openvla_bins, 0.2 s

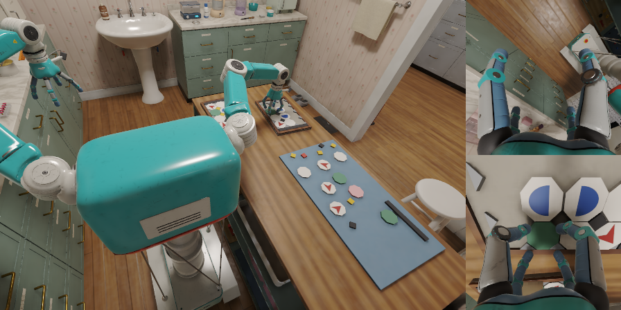R 218 -263 1244, -6 68 73, -43 64 -63, 55, tips 0 -34 123, 34 0 123, 0 34 123, -34 0 123. L -659 -235 833, -6 68 73, 91 -27 32, 126, tips 0 73 123, 73 0 123, 0 -73 123, -73 0 123. Base. Camera 768, 6 -67 -74

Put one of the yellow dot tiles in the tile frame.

136 129 107 128 131 131 101 128 131 128 125 128 128 128 124 128 132 128 128 128 128 128 128 128 128 255 128 128 128 128 128 128 128 128 128 128 128 128 128 128 128
